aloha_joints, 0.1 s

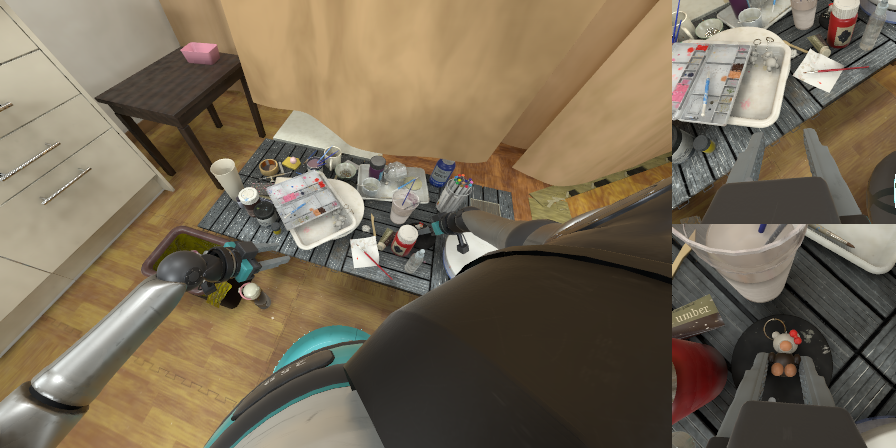R joints 6 45 -25 36 97 -27 -49, 304 -509 43, 42 -3 -91, -10 -100 -1, 31. L joints 24 37 -59 102 59 -44 -32, 359 -13 223, 22 -66 -72, -96 -27 -5, 38. Torso joints 12. Head -27 57. Camera 72 -31 748, 48 -24 -84, -45 -89 0
[0.424, 0.653, -1.024, 1.786, 1.028, -0.765, -0.552, 0.48, 0.097, 0.784, -0.433, 0.629, 1.685, -0.466, -0.861, 0.38, 0.012, -0.468, 1.001]

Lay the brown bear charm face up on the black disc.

[0.424, 0.653, -1.025, 1.784, 1.028, -0.763, -0.553, 0.48, 0.106, 0.807, -0.590, 0.665, 1.636, -0.347, -0.536, 0.28, 0.013, -0.468, 1.001]
